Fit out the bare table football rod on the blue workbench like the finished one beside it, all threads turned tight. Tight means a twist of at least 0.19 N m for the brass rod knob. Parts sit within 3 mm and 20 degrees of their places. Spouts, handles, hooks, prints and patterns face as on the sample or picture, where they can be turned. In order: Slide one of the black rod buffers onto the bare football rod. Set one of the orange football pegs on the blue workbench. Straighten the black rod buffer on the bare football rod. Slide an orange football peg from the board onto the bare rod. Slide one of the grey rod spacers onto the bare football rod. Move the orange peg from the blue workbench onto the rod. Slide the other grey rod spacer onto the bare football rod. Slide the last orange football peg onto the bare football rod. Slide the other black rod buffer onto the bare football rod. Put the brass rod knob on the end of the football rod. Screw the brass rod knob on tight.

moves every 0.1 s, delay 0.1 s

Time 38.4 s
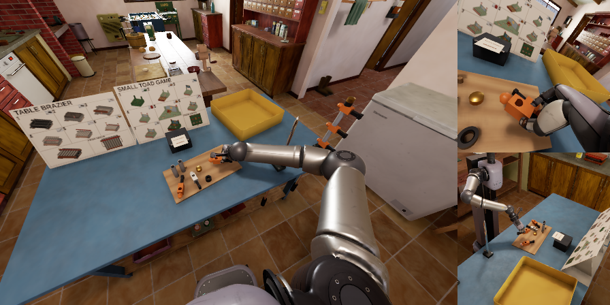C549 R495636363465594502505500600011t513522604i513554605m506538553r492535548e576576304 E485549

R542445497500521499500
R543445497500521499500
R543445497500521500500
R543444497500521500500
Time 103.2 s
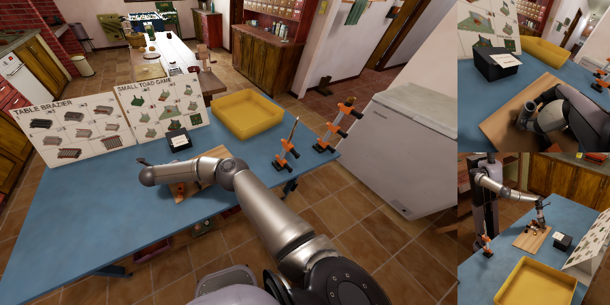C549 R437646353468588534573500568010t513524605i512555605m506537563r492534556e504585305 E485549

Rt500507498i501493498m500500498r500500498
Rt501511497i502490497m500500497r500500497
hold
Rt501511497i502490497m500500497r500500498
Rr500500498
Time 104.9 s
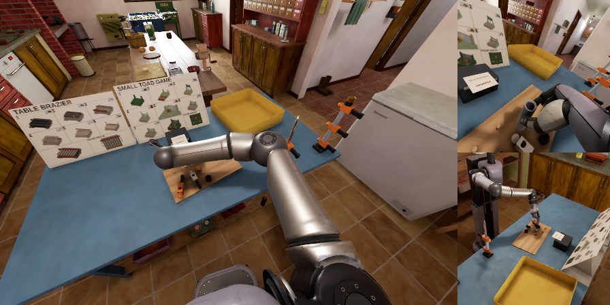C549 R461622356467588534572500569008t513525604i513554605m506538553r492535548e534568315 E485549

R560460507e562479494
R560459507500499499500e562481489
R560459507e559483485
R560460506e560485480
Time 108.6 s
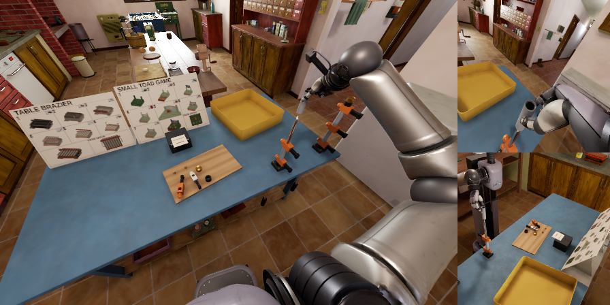C549 R566566369466588532568500573008t513525604i513554605m506538553r492535547e598563279 E485549

R500514499
R499518499
R499521500
R499525499
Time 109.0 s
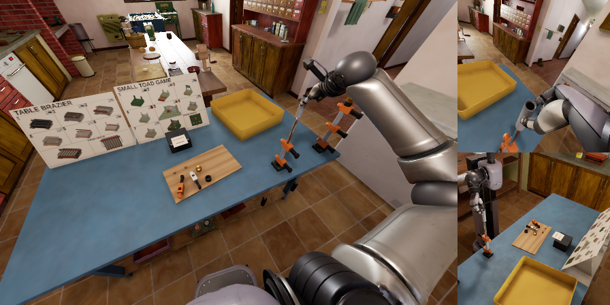C549 R566572369466588532568500573008t513525604i513554605m506538553r492535547e599565278 E485549

R499530499
R499539499
R499547499
R499554499
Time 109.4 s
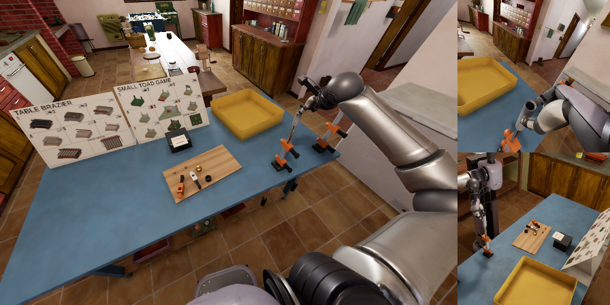C549 R566584369466588532568500573008t513525604i513554605m506538553r492535547e601569275 E485549

R499555499
R499549499
R499540499
R499527499
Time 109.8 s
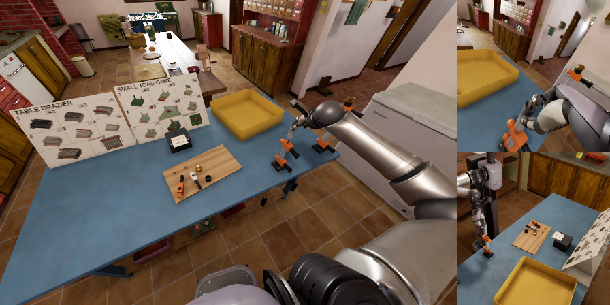C549 R566600369466588532568500573008t513525604i513554605m506538553r492535547e602573272 E485549

R499516499
R499507500
hold
R499501500
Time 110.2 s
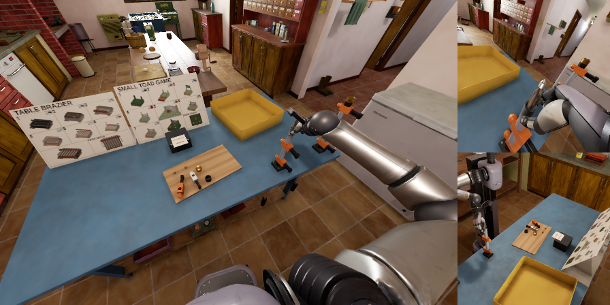C549 R566605369466588532568500573008t513525604i513554605m506538553r492535547e602573272 E485549

hold
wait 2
R499499499500499500500t501505499i501495499
Rt500499500i500499500
Rt500498500i500501500
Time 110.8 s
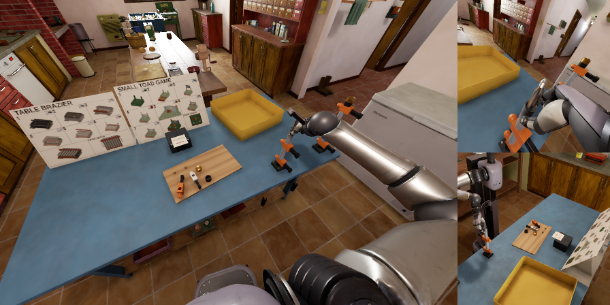C549 R566605369466588532568500573009t513525604i513554605m506538553r492535547e602573271 E485549

Rt500498500i500503500
R501497497t500497500i500504500
R504495495t500492500i500508500m500499502r500499502
R509490490t500490500i500509500m500499506r500499504
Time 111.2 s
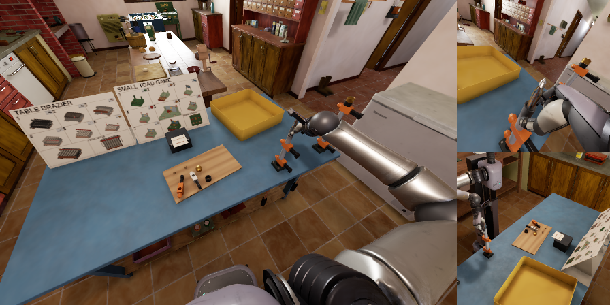C549 R567604369465588531568500574014t513521605i513558605m506538553r492535547e603574271 E485549

R513485485m500498506r500499505
R513481478500497500500m500500506r500499505
R510480471500494500500r500500504
R502482465500489499500m500501503
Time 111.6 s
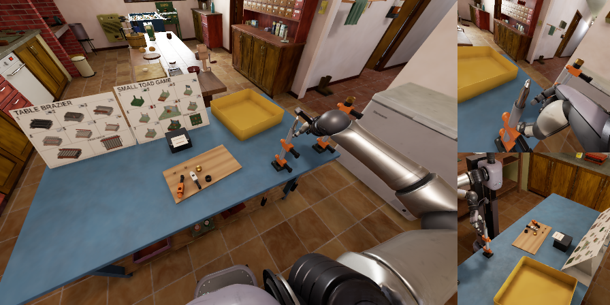C549 R571600364465588531567500575026t513512604i513566605m506536560r492534553e605576264 E485549

R493484462500484499500
R482489464499480499500r500500501e505509474
R473495469499477499500
R465502479499476498500
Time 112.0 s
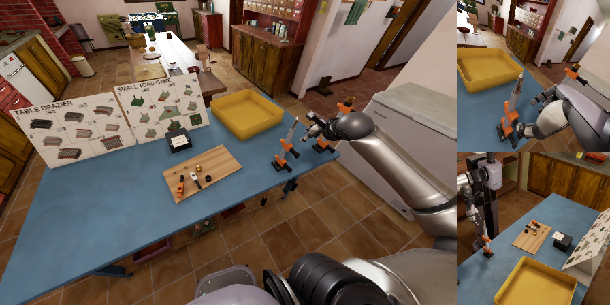C549 R568595352461589524552500585027t513512604i513566605m506537562r492534555e606580256 E485549

R458508487499476498500
R453512495499476499500
R450515499499475499500
R448516501500475499500
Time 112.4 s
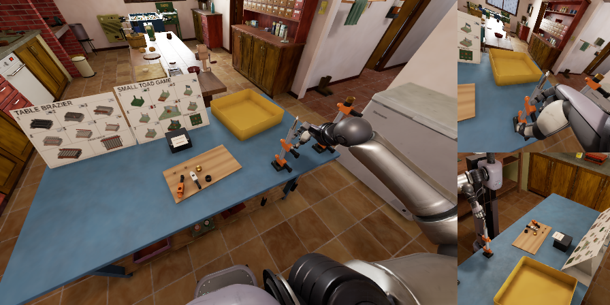C549 R555598347458590512527500596027t513512604i513566605m506537562r492534555e606579258 E485549

R447515501500476499500
R446513500500476499500
R446512500500476499500
R446512500500476499500
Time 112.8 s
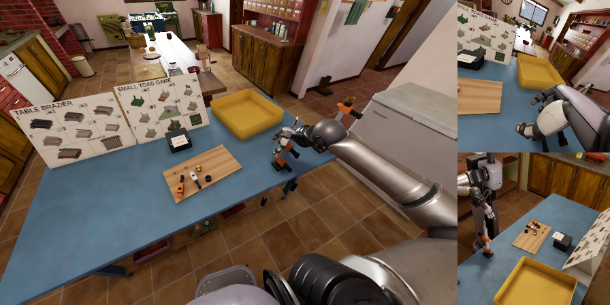C549 R538603347457590500499500600027t513512604i513566605m506537562r492534555e604575267 E485549

R446512500500476499500
R446512499500476499500
R448511499501477499500
R462507499501483499500
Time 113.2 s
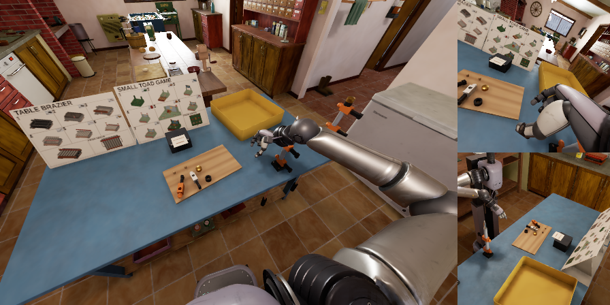C549 R520607347460591488472500596027t513512604i513566605m506537562r492534555e598570279 E485549

hold
hold
hold
hold
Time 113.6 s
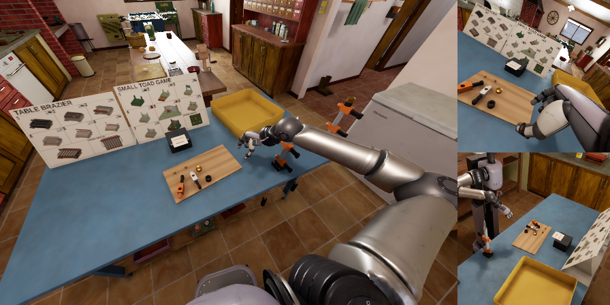C549 R514609346462591484461500592027t513512604i513566605m506537562r492534555e596569283 E485549

hold
R481503500500492499500
R464507499500484499500
R450510500501478499500
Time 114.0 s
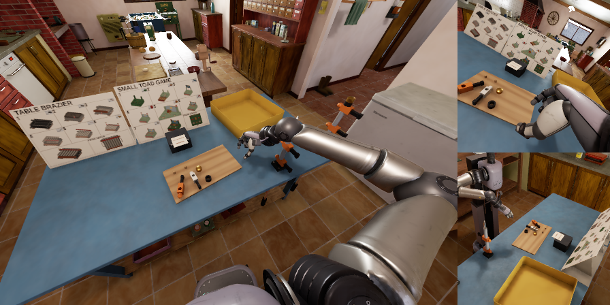C549 R511609346463591483458500591027t513512604i513566605m506537562r492534555e594568286 E485549

R446512500501477499500e466496538
R445512499501476499500e464501537
R445512498501476499500
R445511498501476499500
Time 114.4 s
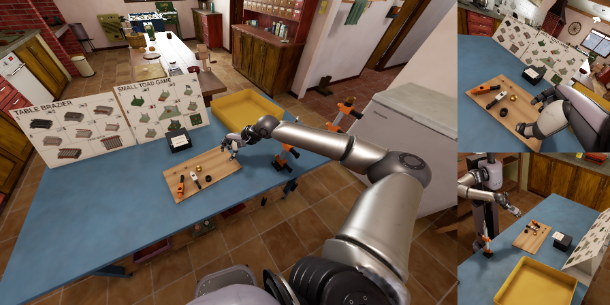C549 R494613346470592474435500576027t513512604i513566605m506537562r492534555e582567299 E485549

R445511498501476499500
R445511498501476499500
R445511498502476500500
R446514497502476500500
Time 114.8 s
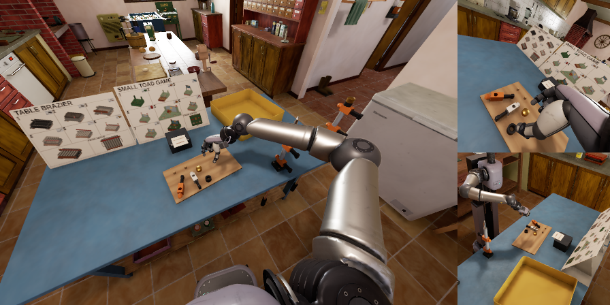C549 R477617345480593468417501556027t513512604i513566605m506537562r492534555e566569309 E485549

R448517496502476500500e445520519
R453523495501476500500e445525514
R457528494501476500500
R461534493502476500500
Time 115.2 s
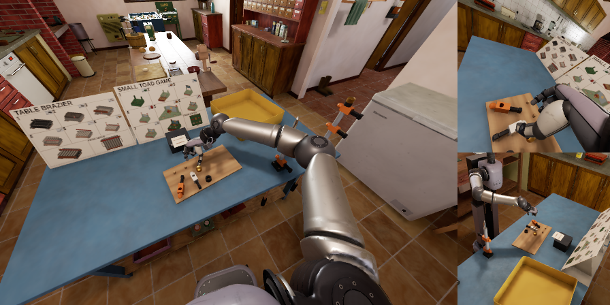C549 R461623345489593465405500531027t513512604i513566605m506537562r492534555e548577314 E485549

R464538492502476500500
R469538492502477500500
R474534492501480500500
R481526494501485500500
